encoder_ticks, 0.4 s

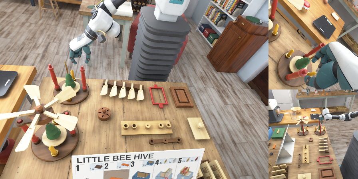R joints 2 49 109 13 -103 83, 384 -531 237, 0 0 -100, 21 -98 0, 23, tips 15 21 124, 15 73 125, 6 43 74, -10 40 66, -21 39 59. Torso joints 441. Base. Camera 976 -423 714, -64 21 -74, 13 98 17
2076,2610,3288,2200,877,2994,23,15,21,124,15,73,125,6,43,74,-10,40,66,-21,39,59,441,0,0,2048

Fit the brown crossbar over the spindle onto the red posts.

2077,2612,3289,2203,875,2994,23,15,21,124,15,73,125,6,43,75,-10,40,66,-21,39,59,441,0,0,2050
